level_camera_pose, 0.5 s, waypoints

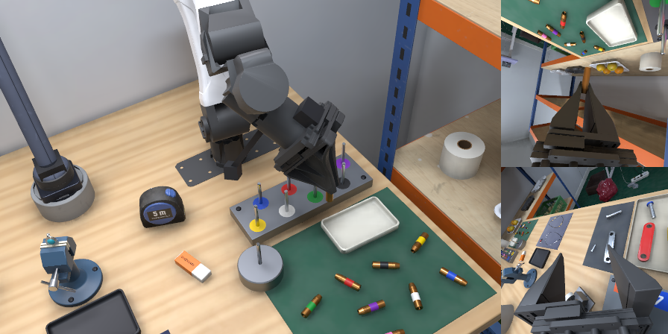R -561 581 187, 82 43 -36, -52 33 -79, 75. L 68 561 500, 75 59 -30, 39 -2 92, 10. Camera 1525, -6 72 69, 100 8 0
R360645297582543464448533421075 L517640375575559470539498592010

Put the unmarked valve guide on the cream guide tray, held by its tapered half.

L530652384580560509493494600005
